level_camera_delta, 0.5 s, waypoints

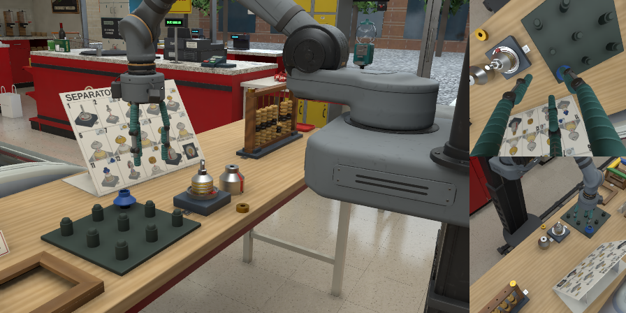R -209 320 985, 1 100 -1, -35 0 -94, 69. Base. Camera 1263, 1 31 95, 100 -2 0

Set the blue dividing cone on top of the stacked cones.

R440561486500500501500 B500500500
